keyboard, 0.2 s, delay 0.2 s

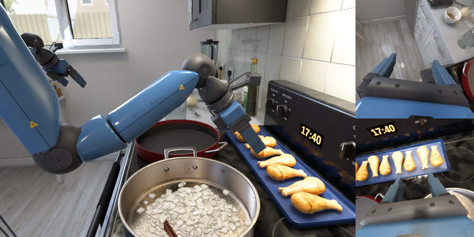R 180 245 503, 61 79 5, 8 0 -100, 66. L -458 169 952, 25 75 62, 93 0 -38, 94. Base. Camera 388, -1 34 94, 100 3 0

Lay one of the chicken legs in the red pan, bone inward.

R> d39 f19 s12 e1 j2
